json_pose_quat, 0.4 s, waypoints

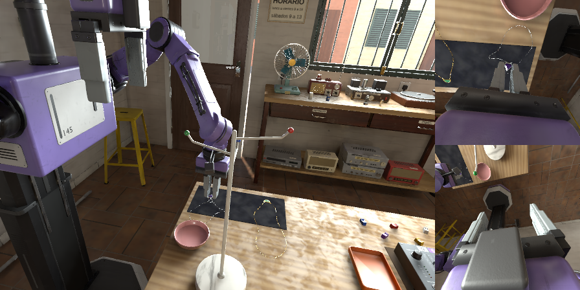R 417 -244 439, 0 0 -100, 0 -100 0, 94. L 512 31 58, 0 -6 -100, -99 12 -1, 16. Camera 625 -576 526, -15 89 -44, 98 19 6
{"right": {"position": [0.417, -0.244, 0.439], "rotation": [0.000, -1.000, 0.001, 0.000], "gripper": 0.094}, "left": {"position": [0.512, 0.031, 0.058], "rotation": [0.021, 0.664, -0.747, 0.023], "gripper": 0.016}}

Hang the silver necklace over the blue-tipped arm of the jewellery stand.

{"left": {"position": [0.526, 0.012, 0.215], "rotation": [0.125, 0.667, -0.724, 0.120], "gripper": 0.009}}
